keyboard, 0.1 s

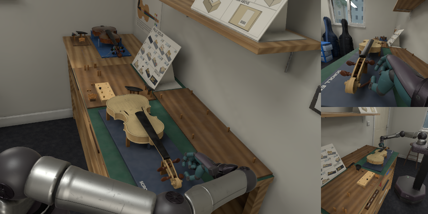R 140 721 756, -65 74 16, -21 -38 90, 8, tips 17 30 106, 18 63 108, 7 44 72, -10 41 63, -22 40 57. Base. Camera 775, 4 52 86, 100 -8 0

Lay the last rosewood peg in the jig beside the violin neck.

> x1 ring 0 -1 1
